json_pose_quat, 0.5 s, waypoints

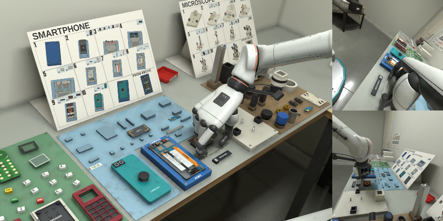R 431 241 11, 0 0 -100, -34 94 0, 34, tips 22 29 159, 22 105 162, 9 62 96, -14 58 84, -31 58 76. Base. Camera -299 764 740, 74 -36 -57, -36 -93 11
{"arm": {"position": [0.431, 0.241, 0.011], "rotation": [0.002, 0.173, -0.985, 0.002], "gripper": 0.034, "thumb": [0.022, 0.029, 0.159], "index": [0.022, 0.105, 0.162], "middle": [0.009, 0.062, 0.096], "ring": [-0.014, 0.058, 0.084], "little": [-0.031, 0.058, 0.076]}, "base": [0.000, 0.000, 0.000]}

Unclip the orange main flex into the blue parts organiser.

{"arm": {"position": [0.428, 0.261, 0.074], "gripper": 0.033, "thumb": [0.022, 0.029, 0.161], "index": [0.022, 0.104, 0.162], "middle": [0.009, 0.061, 0.105], "ring": [-0.014, 0.057, 0.093], "little": [-0.030, 0.056, 0.084]}}
